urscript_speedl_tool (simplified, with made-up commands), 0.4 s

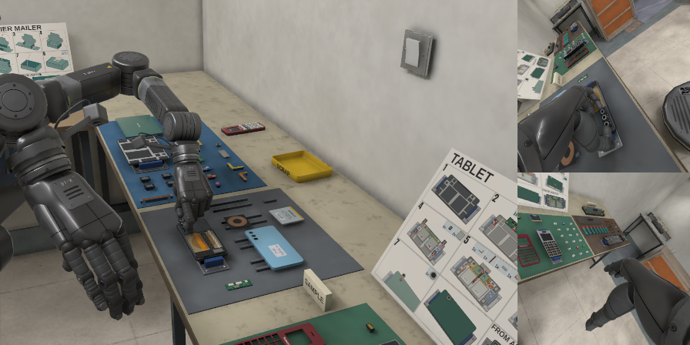R -184 393 537, 0 100 0, 82 0 -58, 96, tips 15 -12 123, 21 106 124, 4 106 125, -13 107 122, -28 104 102. L -154 613 1047, -9 100 -2, -39 -2 92, 22, tips 16 -21 107, 17 -72 108, 6 -45 63, -10 -42 56, -22 -42 51. Base. Camera 647, 1 42 91, 100 -2 0

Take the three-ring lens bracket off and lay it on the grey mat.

right: speedl(in_tool([0.000, 0.000, 0.000, 0.00, 0.00, 0.00]), a=5)
right: rq_move(0)
right: set_thumb([0.000, 0.000, 0.000])
right: set_index([0.000, 0.000, 0.000])
right: set_middle([0.000, 0.000, 0.000])
right: set_ring([0.000, 0.000, 0.000])
right: set_little([0.000, 0.000, 0.000])
left: speedl(in_tool([-0.018, -0.001, -0.011, 0.00, 0.00, 0.00]), a=5)
left: rq_move(236)
left: set_thumb([0.000, 0.000, 0.000])
left: set_index([0.000, 0.000, 0.000])
left: set_middle([0.000, 0.000, 0.000])
left: set_ring([0.000, 0.000, 0.000])
left: set_little([0.000, 0.000, 0.000])
set_base([0.000, 0.000, 0.000])
